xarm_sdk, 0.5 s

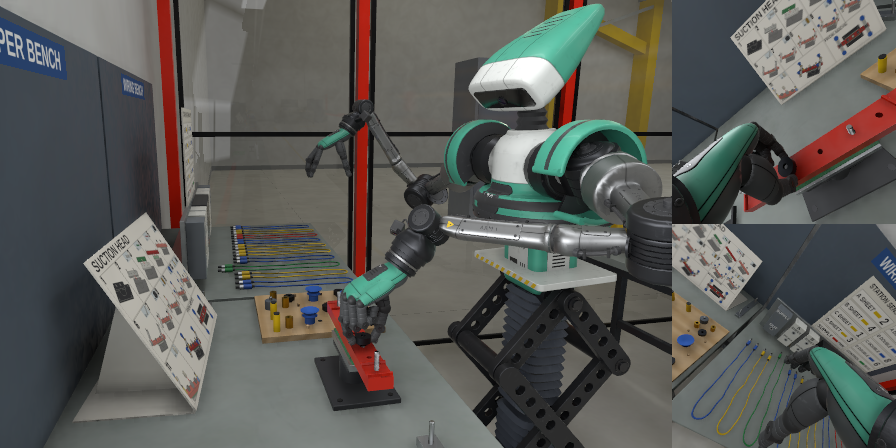R 377 -480 305, 0 0 -100, 100 0 0, 96, tips 15 -12 123, 21 106 124, 4 106 125, -13 107 122, -28 104 102. L 467 233 99, 1 0 -100, -100 -1 -1, 13, tips 16 -27 124, 15 -65 125, 7 -45 69, -10 -41 62, -22 -40 56. Base. Camera 687 1006 463, -21 -96 -20, -98 22 1
right.set_servo_cartesian([376.6, -480.3, 304.6, 179.7, 0.3, 90.2])
right.set_gripper_position(850)
right.move_thumb(15.0, -12.1, 123.1)
right.move_index(21.1, 105.7, 124.2)
right.move_middle(4.0, 106.3, 125.3)
right.move_ring(-12.5, 106.7, 121.6)
right.move_little(-28.1, 104.4, 102.2)
left.set_servo_cartesian([466.8, 232.6, 99.3, -179.2, -0.3, -89.6])
left.set_gripper_position(115)
left.move_thumb(16.0, -27.0, 123.8)
left.move_index(14.9, -65.1, 125.4)
left.move_middle(6.5, -44.8, 69.0)
left.move_ring(-9.5, -41.0, 62.3)
left.move_little(-21.8, -40.1, 55.9)
base.move(0.0, 0.0, 0.0)

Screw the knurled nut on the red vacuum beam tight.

right.set_servo_cartesian([376.5, -480.3, 304.6, 179.7, 0.3, 90.2])
right.move_thumb(14.9, -12.0, 123.1)
left.set_servo_cartesian([466.6, 232.6, 99.6, -179.2, -0.3, -89.6])
left.set_gripper_position(0)
left.move_thumb(9.4, -42.1, 120.9)
left.move_index(21.7, -50.2, 121.8)
left.move_middle(6.5, -44.8, 69.1)
left.move_ring(-9.5, -41.0, 62.4)
left.move_little(-21.6, -40.1, 55.9)
base.move(-0.1, 0.0, 0.0)
